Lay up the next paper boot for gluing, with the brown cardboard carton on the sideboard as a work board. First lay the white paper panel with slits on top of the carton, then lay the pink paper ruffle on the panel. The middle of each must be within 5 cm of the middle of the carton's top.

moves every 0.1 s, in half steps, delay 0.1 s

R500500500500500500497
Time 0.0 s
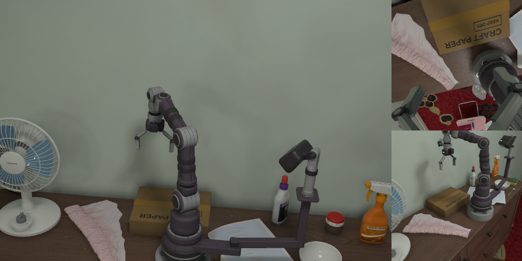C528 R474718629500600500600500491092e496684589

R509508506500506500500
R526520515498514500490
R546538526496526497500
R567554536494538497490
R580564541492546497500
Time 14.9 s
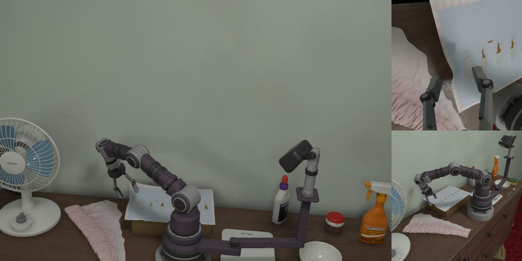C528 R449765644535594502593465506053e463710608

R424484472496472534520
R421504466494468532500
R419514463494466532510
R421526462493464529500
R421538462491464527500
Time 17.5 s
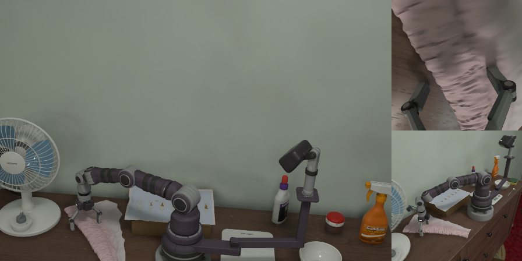C528 R418792630500600500589500546073e457729608

R500492500500500500464
R500492500
hold
hold
hold
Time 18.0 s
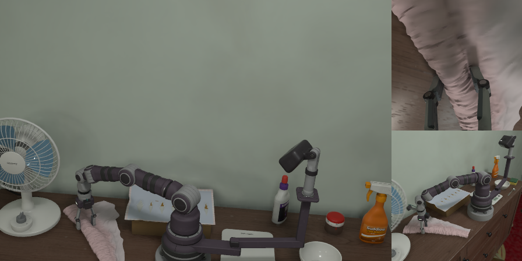C528 R418790630500600500589500546034e457728608

R500500500500500500490
R500500500500500500490
R500498500500500500490
R500498500500500500494
hold
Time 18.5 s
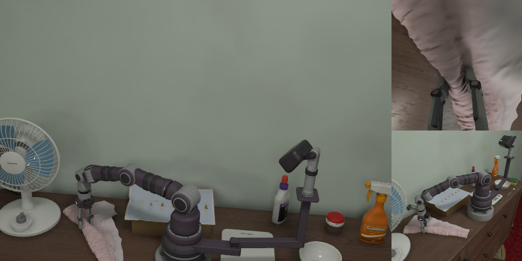C528 R418790630500600500589500546018e457727608

hold
hold
hold
hold
hold
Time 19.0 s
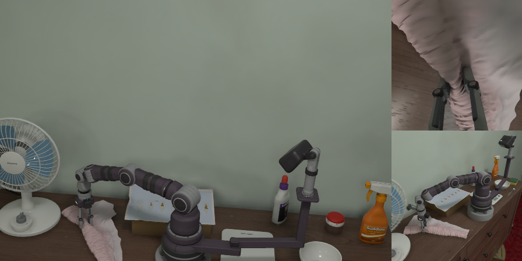C528 R418790630500600500589500546018e457727608

hold
hold
hold
hold
hold
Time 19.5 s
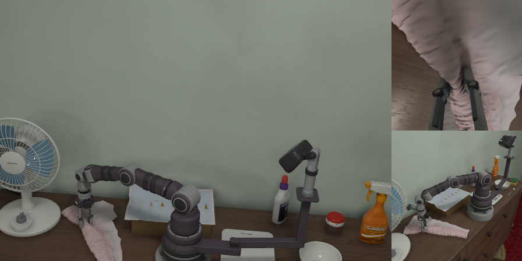C528 R418790630500600500589500546018e457727608

hold
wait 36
R500474500500504500500
R502448500500510500500
R506424501500518500500
R512414502500526500500
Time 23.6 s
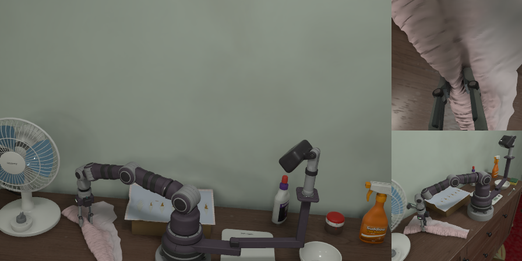C528 R418785630500600500590500543018e457723607

R519408505500536500500
R525406507500544500500
R529402507500548500500
R531400508500550500500
R532400506498550498500
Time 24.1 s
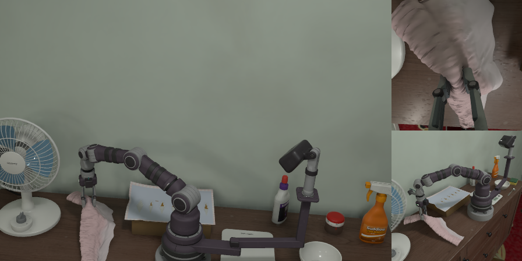C528 R422766631499600500598501517018e462709606

R532402506498548498500
R528416505498542500500
R522434504500532500500
R512460502500520500500
hold
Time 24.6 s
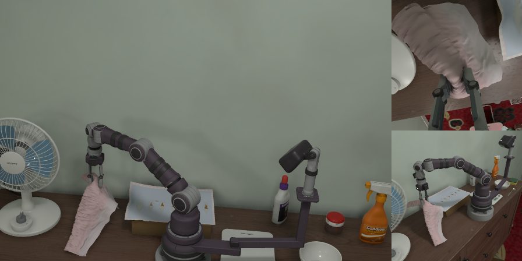C528 R428749632499600500599501488018e465703605

R502494500
hold
hold
hold
hold
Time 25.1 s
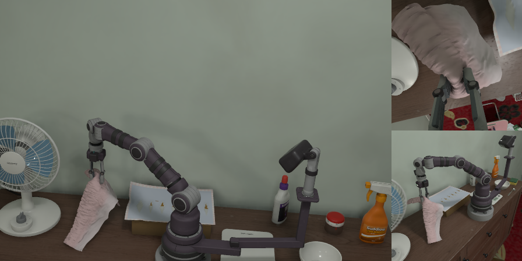C528 R428747632500600500599500485018e465703604

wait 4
R508490503500510498500
R517478507501518496500
R529464509503530496500
R537454511503538494500
R545450512503544494500
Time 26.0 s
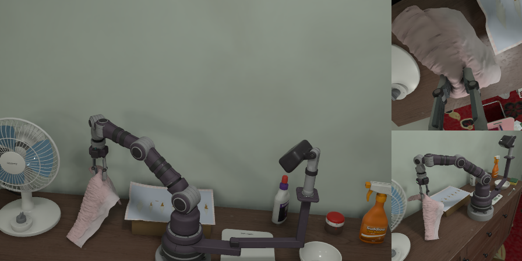C528 R433742634502600501595498469018e467702604

R551450513501548492500
R556456514501548492500
R559462512502548490500e525476498
R559470512502546486500
R557478510505544481500
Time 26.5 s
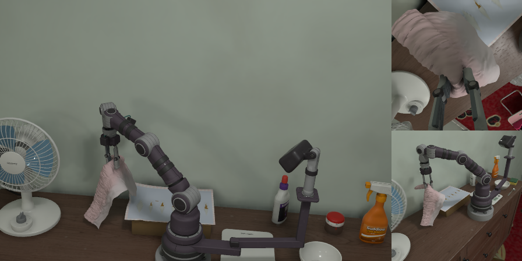C528 R443734637508600501581494442018e470698603

R559484509506542477500
R561490509505540474500e507490493
R566496508503540474500e511490496
R570504508503540474500e511490498
R570510506501540474500e509494497
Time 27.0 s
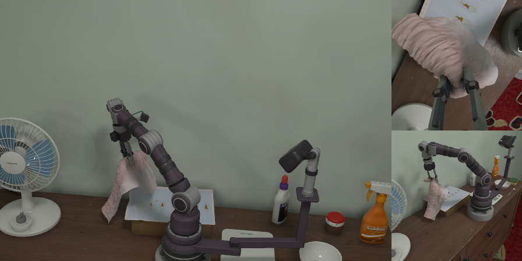C528 R455732638524597499559484421018e472696602

R570514506499540473500e506496501
R572524507497538473500e507498505
R578534508496538475500e511496506
R584552507497538481500
R588566507499536486500
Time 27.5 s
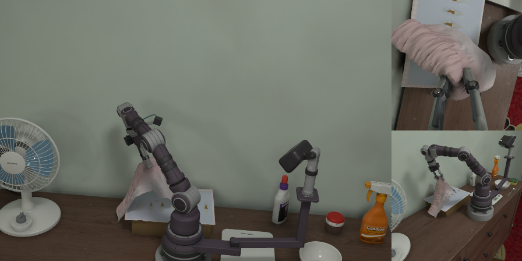C528 R471737640539591489532475409018e474695603

R588580507498536487500
R583588511500534490500
R577588514503530496500
R570584517509522508500
R566578520513514517500
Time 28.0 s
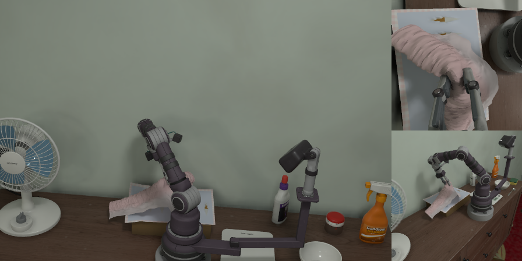C528 R489756643538590480508475403018e478696608

R563574521518508524500
R559572523519506528500
R557570524521504530500
R551564523519504528500
R543552522516502523500
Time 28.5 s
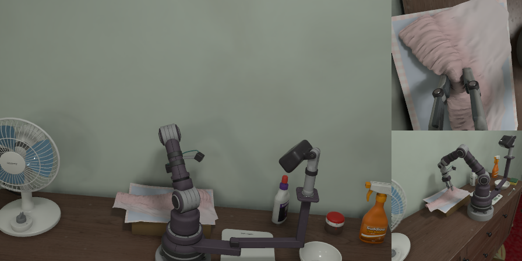C528 R501771647520598490507489401018e487695613

R528534515512502514500
R515518507507500507500
R506506503
hold
hold
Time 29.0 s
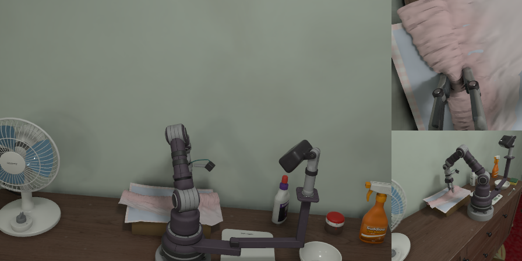C528 R504774649515599494507493400018e490696616

hold
R500500500500500500540
hold
hold
hold
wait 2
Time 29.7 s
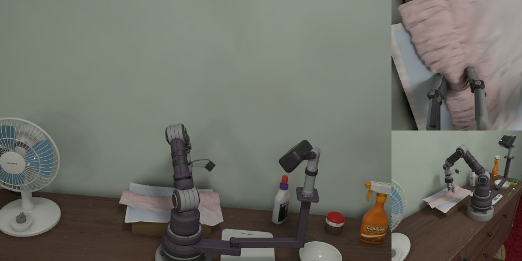C528 R504774649515599494507493400042e490696616

hold
hold
hold
hold
R500488500500500502500
R500468500501500504500
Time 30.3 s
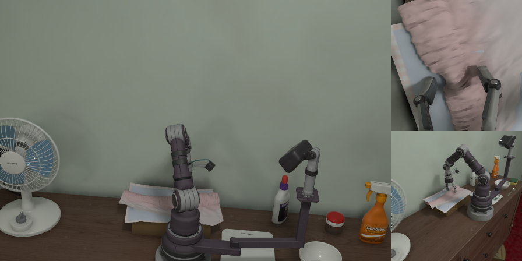C528 R503773649515599494507493401058e490696615

R499444496505500509503
R498422489506500513500
R497406481505502515512
R499394473505502517500
R497400471505502515510
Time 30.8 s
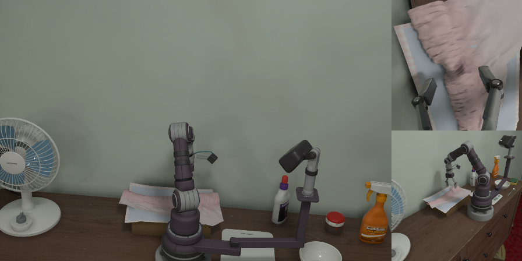C528 R503760647507600497507497400068e494689605

R499416473504500513500
R498444479503500509500
R500468488
hold
hold
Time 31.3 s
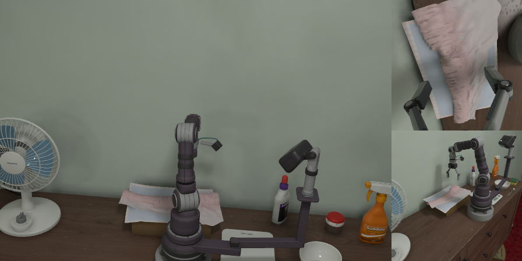C528 R503746643500600500507500400075e497686597

hold
hold
hold
hold
hold
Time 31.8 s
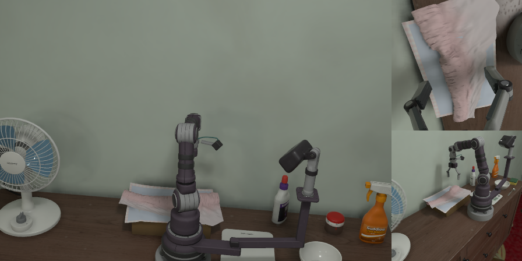C528 R503746643500600500507500400075e497686597

hold
hold
hold
hold
hold
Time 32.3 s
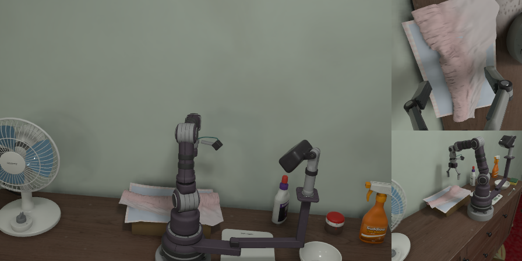C528 R503746643500600500507500400075e497686597

done
